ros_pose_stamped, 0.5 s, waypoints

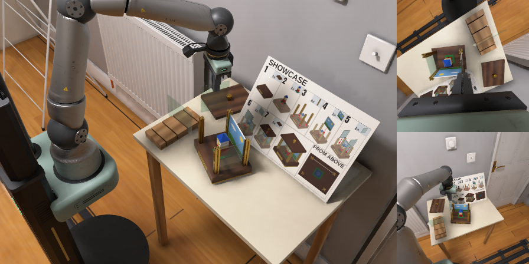R 448 -205 1069, 0 1 -100, 40 92 1, 2. Camera -221 -863 1850, 46 51 -72, 74 -67 1
pose: {position: {x: 0.4481, y: -0.2048, z: 1.0685}, orientation: {x: 0.202, y: 0.979, z: 0.005, w: 0.000}}
gripper: {position: 0.0019}

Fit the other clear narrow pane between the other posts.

pose: {position: {x: 0.4519, y: -0.2092, z: 0.9817}, orientation: {x: 0.194, y: 0.981, z: 0.001, w: 0.000}}
gripper: {position: 0.0000}
